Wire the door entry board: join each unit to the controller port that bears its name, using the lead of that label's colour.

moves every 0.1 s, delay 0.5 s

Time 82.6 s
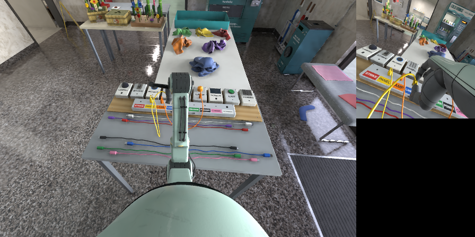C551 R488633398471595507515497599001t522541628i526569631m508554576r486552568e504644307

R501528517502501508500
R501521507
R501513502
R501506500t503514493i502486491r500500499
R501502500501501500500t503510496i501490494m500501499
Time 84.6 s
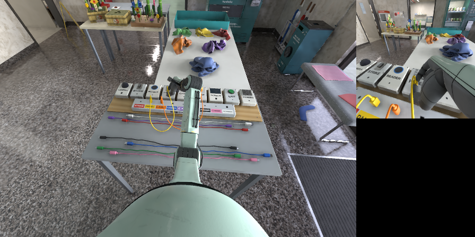C551 R485653426443582508512498599002t523541629i524569631m508555576r486552567e509640311

Rt501511495i502490495
Rt501512494i502489494
Rt502514493i503487493
Rt502515493i503486492
R499501500t502516492i503485491
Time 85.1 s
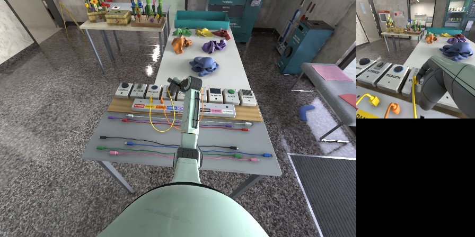C551 R485653426443582508512498599002t523541629i524569631m508555576r486552567e509641311

R499501500
Rt502514493i502486492
Rt502515492i503485491
R500503500t503523487i505478486r500500501
R500505500t503524486i505477485
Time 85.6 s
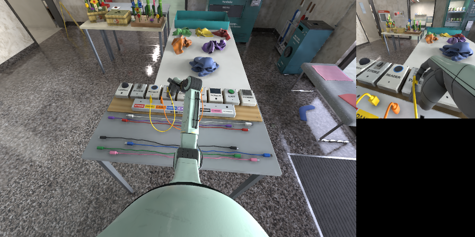C551 R485654426443582508512498599001t523541629i525569631m508555576r486552567e509641311

R499506499t503525485i505476484
R499506500
R499507500
R499511500
R498514500499500500500
R498516500
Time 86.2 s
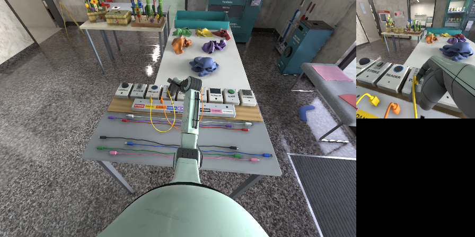C551 R485654426443582509512498599001t523541629i525569631m508555576r486552568e509641310

R498514500
R498514500
hold
hold
R499507500499500500500
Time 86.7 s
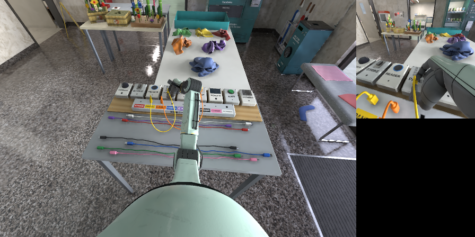C551 R485656426443582509512498599001t523541628i525569631m508555576r486552568e509641310

R500500500500500500500t502520490i503481489
R500499500t501507497i501493497
R500500500500500500500t500499500i500500499
Ri500501500
Rt500499500
R500500500t500499500i500501500
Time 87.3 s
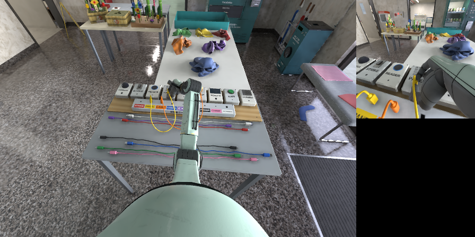C551 R485656426443582509512497599001t523541629i525569631m508555576r486552568e509642310

Rt500497499i500503499
Rt501495499i500505499
Ri500504500m500500501
Rt499499500i499503500m500499506r500498505
Rt499501501m500499507r500499506
Ri499501500m500500507r500499506
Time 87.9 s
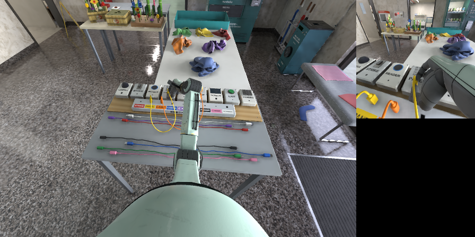C551 R485656426444582509512497599005t523539629i525571631m508555576r486552568e509642309

Rm500500507r500499506
Rm500499506r500498505
Rr500498504
R501499500r500499502
R508496499m500500501
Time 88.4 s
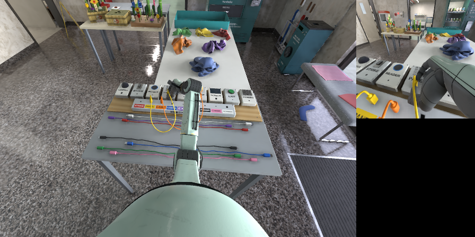C551 R485656426443582509512497599010t523536628i524576630m508554582r486551573e509642309

R516491497
R521477496
R522462496
R516453495501500500500
R507452492501501499500
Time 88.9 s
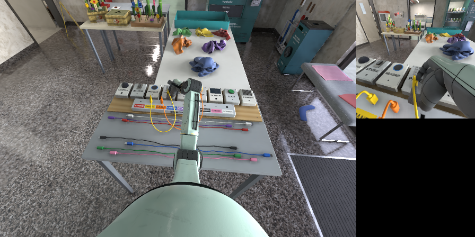C551 R486656426444582509512497599009t523536629i524576630m508553589r487548579e510641309

R489463483501501499500
R471476473502501499500
R461489469502501499500
R457496469502501499500
R457502469
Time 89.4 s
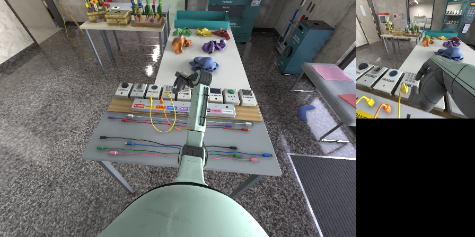C551 R496638423444582511513496599009t523536629i524576630m508553589r487548579e514637313

R456505469501500500500
R456507470502501499500
R456508471502501499500
R457511472502500500500
R458515473502500500500
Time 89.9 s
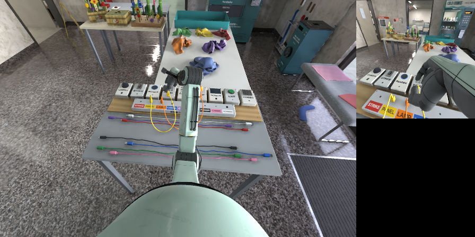C551 R479628408446583516516491598009t523536629i524576630m508553589r487548579e504646305

R460520474501501499500
R462525476501501499500
R465532480502501500500
R470537485502501500500
R477538491
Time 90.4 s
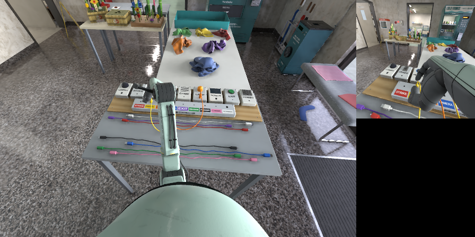C551 R455633392448583520517487598009t523536629i524576630m508553589r487548579e492655290

R484536496
R491528498
R496519500
R498510500
R499504500
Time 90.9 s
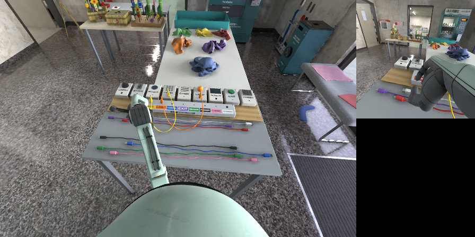C551 R436650382449583524520484597009t523536629i524576630m508553589r487548579e489661273

R500501500
hold
hold
hold
hold
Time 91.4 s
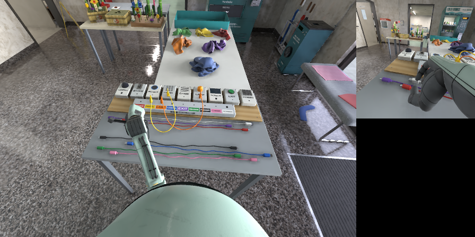C551 R432662381449583524519484597009t523536629i524576630m508553589r487548579e490663269

R494504501
R489507502
R487507503
R488507503
R491509501
R495510500
R498507497
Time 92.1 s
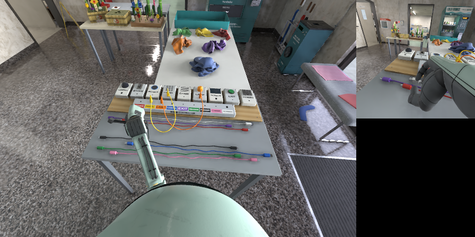C551 R430663381449583524519484597009t523536629i524576630m508553589r487548579e489663269

R499503494499500500500
R499502493495500501500
R499504493491500501500
R499505494490500501500
R499505494491500501500
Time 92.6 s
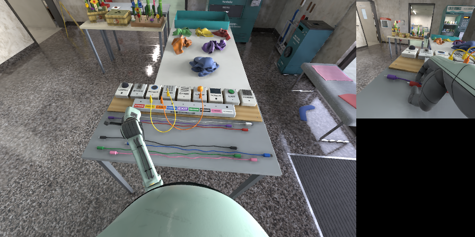C551 R425668382449583524519484597009t523536629i524576630m508553589r487548579e488663268

R499504495494500501500
hold
Rt500501500i500499500
Rt499504500i500495500
hold
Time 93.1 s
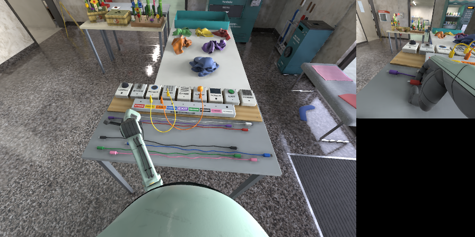C551 R424669378448584514520496598009t523536629i524577630m508553589r486549580e487662271

Ri501495500
Rt500502500i500495500
hold
Rt500499499i500499499
Rt501503498i501496498m500500498r500500498
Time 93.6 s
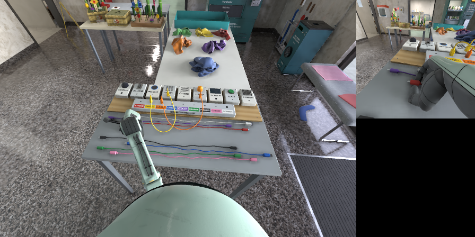C551 R424669378448585511519499598005t522539629i524574630m508553589r486549580e487662272

Rt501505497i501494497m500499496r500500496
hold
Rm500500496r501500496
Rm500500496r501500497
Rm500500496r500500497
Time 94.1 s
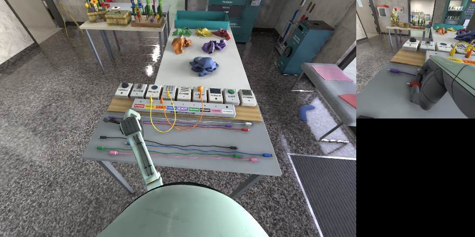C551 R424669378448585511519499598003t522540629i524570630m508553589r486549580e487662272

R500503499t500507498i501494498m500500496r500500497
R502498500500500500500t501512495i502489495m500500496r500500497
R505491501500500497500t501516493i503485492r500501497
R506483505500500491500t501516492m500501497r500501497
R506479507501499485500t501514493i503486492r500501497
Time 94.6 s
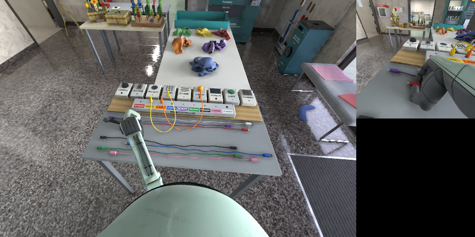C551 R424669377448585511519499598001t523540628i524569630m508552583r486549576e487662272

R506480509501498482500t501516492i503484491m500501498r500501497
R506481511501498481500m500501499r500501497
R506482512502498481500
R505483512502498481500t501512494i499488493m500501499
R505484514501499481500t501507496i498492495r500501499
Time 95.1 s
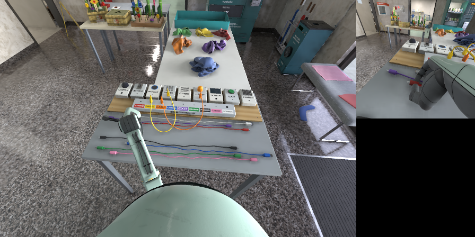C551 R427664379457589511519497598000t523542628i524569631m508553577r486550571e483659277

R505485514501499481500t501507497i499492496
R505486514501498481500
R505486515502498481500
R505487516502498481500t501508496i502492495
R505488516502498481500t501510495i502490494r500499501
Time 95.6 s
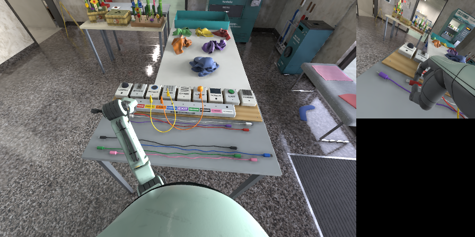C551 R432655385491599513512488599000t523542628i526568631m508554575r486552567e473651289

R506488516502498482500
R505489516502498482500t501511495i502489494
R506490517502498481500t501513494i502487493
R506492517502498481500t501514493i502486491
R506494518502498482500t501513494i502487492
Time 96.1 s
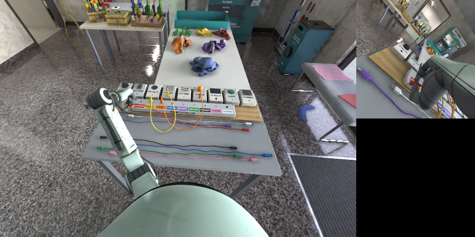C551 R436647394526595515504483599001t523542628i525568631m508555575r486552567e464643296

R507497518502498482500t502514493i503486491
R507503518502498481500t502512494i503487492
R507509517502498481500t501514493i502486491
R505514512502498484500t502515492i503484490
R503517507501498486500
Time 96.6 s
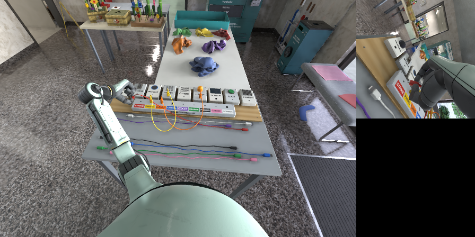C551 R441641403557580519494481598000t523542628i524568631m508555575r486552568e459637301

R501518504501499492500t501514493i503486491
R501516502t500509496i502490494r500501499
R501511501t500507497i501492496
R501505500500500500500
R500501500
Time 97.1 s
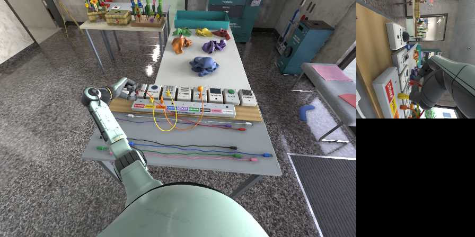C551 R446644412580556523484482597000t523542628i524568631m508555575r486552568e457635302

Rr500499500
R500500500
hold
hold
R500501500498500496500
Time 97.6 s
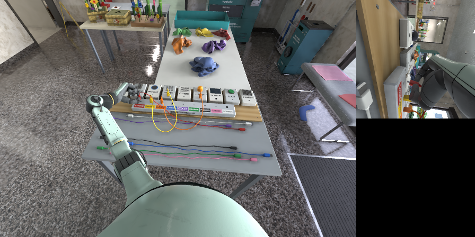C551 R446650413583551524483482597001t523542628i524568631m508555575r486552567e457635302

R500503500495500492500
R500503500494501490500
R500503500495501491500
R500504500497501495500
R501505499
R500504500
R500504500
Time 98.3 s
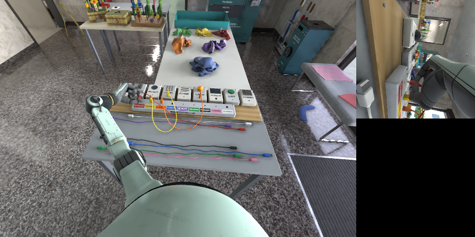C551 R446651413586546521482488598001t523542628i524568631m508555575r486552567e455632303

Ri502491495
R501503500t501509496i502490494
R501503500t501511495i502488493
Rt502512494i503487492
Rt502514493i503485491
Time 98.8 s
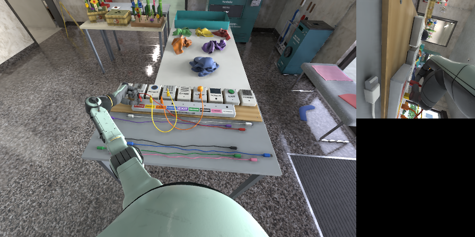C551 R446652413590541518483493598001t523542628i524569631m508555575r486552567e454631304

Rt502515492i504484490
hold
hold
R501504500t502518491i504481488m500499501r500500501
R501505500t503523487i505477484
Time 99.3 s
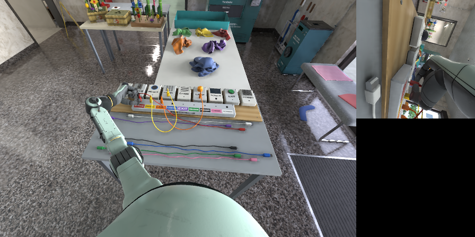C551 R446652413589541519483493598000t523542628i525569631m508555575r486552567e454631305

R501506499t504524486i506476483
R501507499500500500500t504525486i506475482
R501510499501500500500
R501513500502500500500
R502516500t504524486
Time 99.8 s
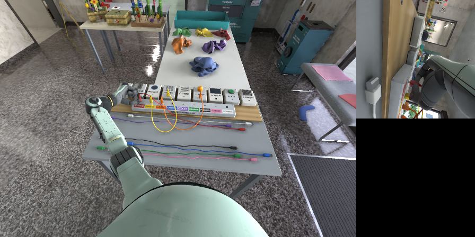C551 R446653413589541519483493598000t522542628i524569631m508554576r486552567e454631305

R502517499501499500500
R502515499
hold
R502513500
hold
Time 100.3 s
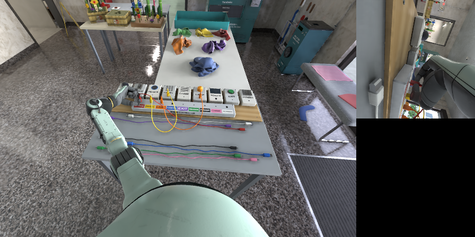C551 R446654413589541520483490598000t520543628i524569632m508554576r486552568e454632304

hold
R501506500
R501501500500500499500t505518491i504480488
R501500500t501506497i501493496
Rt499500500i499500500
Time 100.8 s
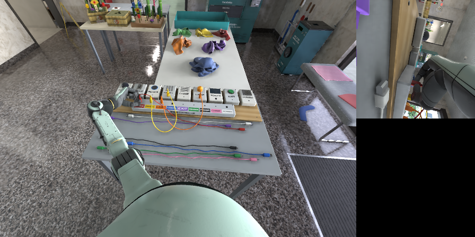C551 R446655414589541521482488598000t519544627i524569632m508554576r486552568e455633304

Rt499499499i499501500
Ri500501500
Rt500499500
Rt500497500i500502499
Rt501492502i499507499m500499504r500499503
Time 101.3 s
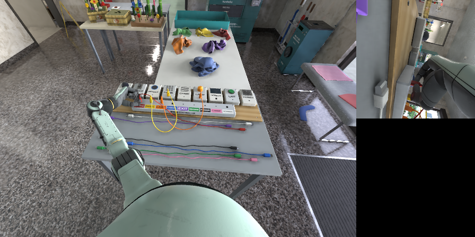C551 R446655413589540521482488598000t519543628i524570632m508554576r486552568e455633303

Rt502493501i499507499m500499508r500499506
Rt503497501i500504499m500498509r500499506
Rt502501500i500500499m499500507r500499506
Ri500498500m499500505r500499505
Rr500498505
Rm500500502
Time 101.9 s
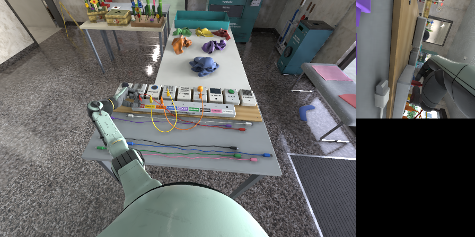C551 R447655413589540521482488598010t520535628i523577631m508552580r486551571e455633303

hold
R500499499500500501500m500501501
R498499499499500503500
R496498499498500507500
R494495499497500512500
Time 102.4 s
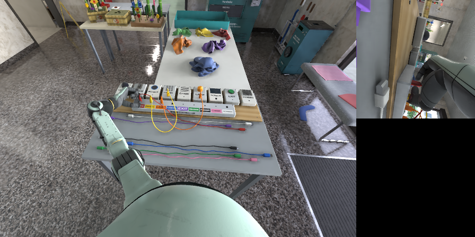C551 R447655413589540521482488598009t522536628i523577631m508552588r486548579e455633303

R492492498497500516500
R489486497497500515500
R486479497497500513500
R485466497498501508500
R489457496499502504500
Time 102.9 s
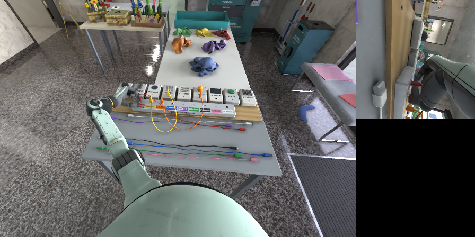C551 R445655412584550520483489598009t522536628i523576631m508553589r486548580e456633303

R507461492499502503500
R528474488499502502500
R544487486500503502500
R551496485500503502500
R553501485500503501500
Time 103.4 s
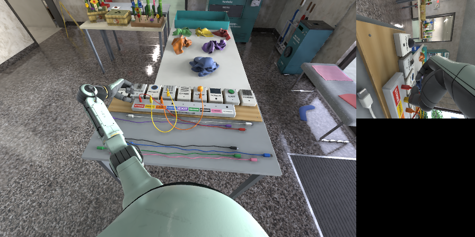C551 R437640410573566517487490599009t522536628i523576631m508553589r486548580e453628306

R552503485500503501500
R552505485499503501500
R553505486499503502500
R552504486500503502500
R551504486500503502500
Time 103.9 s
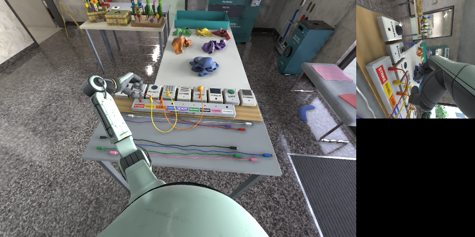C551 R459633402570570514491489599009t522536628i523576631m508553589r486548580e464638303

R551504486499503501500
R552504486499503501500
R551504486500503502500
R551504486500503502500
R551503486500503502500
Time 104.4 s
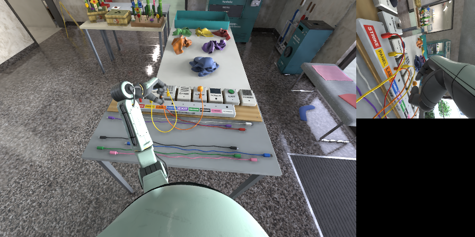C551 R488635394567573511495489599009t522536628i523576631m508553589r486548580e479649297

R551503486500503502500
R551504486500503502500
R551504486500502502500
R551504485500502502500
R551504485500503502500
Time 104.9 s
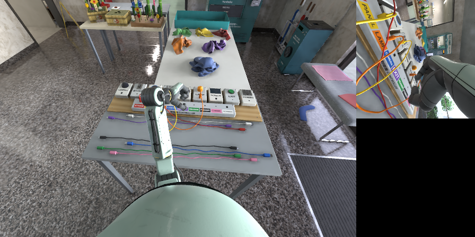C551 R517637386565576508501489599009t522536628i523576631m508553589r486548580e493654291

R551504486500503502500
R551506486500502502500
R550508486500502502500
R549511486501503502500
R548516487
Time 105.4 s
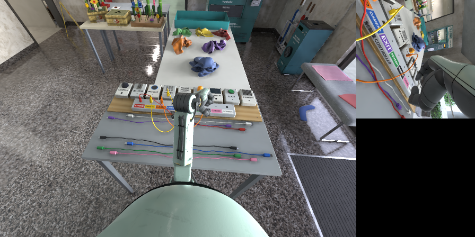C551 R545640378561579505506489599009t522536628i523576631m508553589r486548580e506657286

R545521488500502501500
R537526491500502502500
R528529494501502502500
R516525496
R507517498
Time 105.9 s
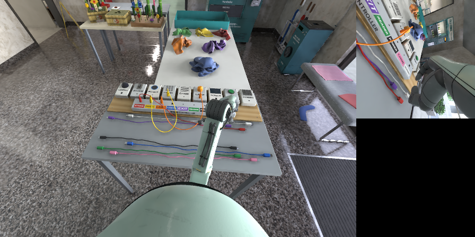C551 R573646370558581503510489599009t522536628i523576631m508553589r486548580e517659280

R502509500
R500505501
hold
hold
hold
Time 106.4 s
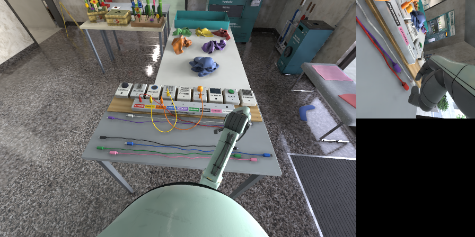C551 R587659367556583502513489598009t522536628i523576631m508553589r486548580e519660273

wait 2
R501503500499500493500
R501507500498500486500
R500508500498500484500
R501508500498500484500
R502508499498500484500
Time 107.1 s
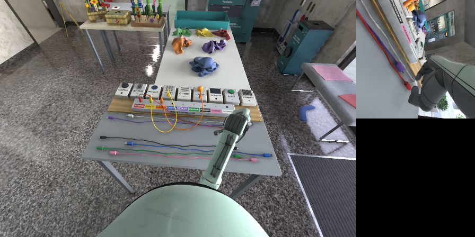C551 R587660367556583502513489598009t522536628i523576631m508553589r486548580e519661273

R501509499499500485500
R500510500500499490500
R500511500499499497500
R500508498497500500500
R500505496495500500500
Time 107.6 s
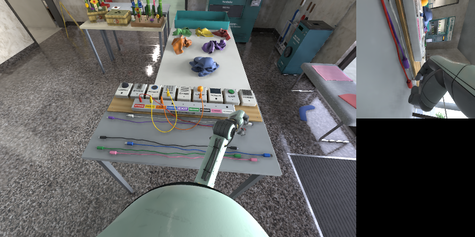C551 R589663367577564499510489599009t522536628i523576631m508553589r486548580e512664266

R500501497496500500500
Rt501500501
hold
Ri500498500
Rt500504500i500495500
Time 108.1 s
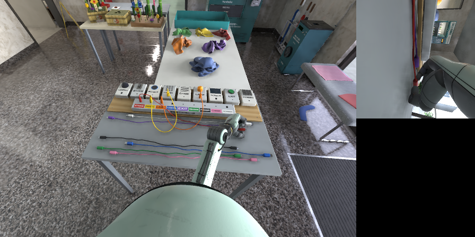C551 R589668366582557497509493599009t522537628i523576631m508553589r486548580e510664263

hold
Ri501495500
Ri501495500
Rt500501500i500499499
Rt501500499i500498498
